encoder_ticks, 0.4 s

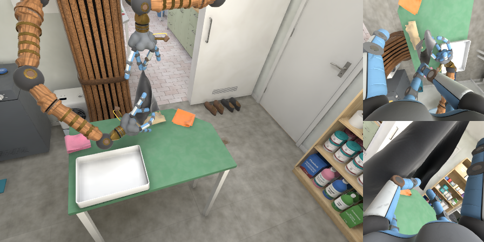R joints 13 63 -122 60 16 69 133, 549 205 1066, -42 90 10, 91 42 0, 28, tips 0 -24 179, 144 0 160, 0 24 179, -146 0 158. L joints 58 98 -84 137 100 -88 -65, 473 198 1312, 1 0 -100, 82 58 1, 0, tips 0 -1 179, 116 0 177, -5 -12 184, -115 0 177. Torso joints 555. Base. Camera 1378 15 1860, -64 30 -70, 34 94 9
2200,2767,655,2732,2232,2832,3562,28,0,-24,179,144,0,160,0,24,179,-146,0,158,2710,3168,1097,3610,3182,1046,1306,0,0,-1,179,116,0,177,-5,-12,184,-115,0,177,555,0,0,2048

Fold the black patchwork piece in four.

2195,2766,659,2738,2234,2821,3562,28,0,-24,179,147,0,156,0,24,179,-146,0,158,2710,3168,1097,3610,3182,1046,1306,0,0,-16,169,115,0,177,0,21,163,-115,0,177,555,0,0,2048
